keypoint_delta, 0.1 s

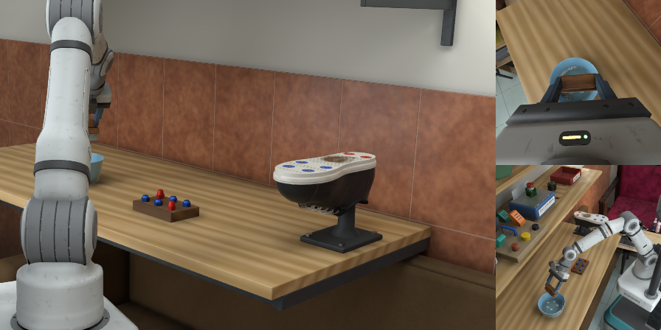R -409 317 1924, -27 76 59, 91 0 41, 63. Base. Camera 478, 1 21 98, 100 -4 0

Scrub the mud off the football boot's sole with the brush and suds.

R536483473522501516509500494 B500500500
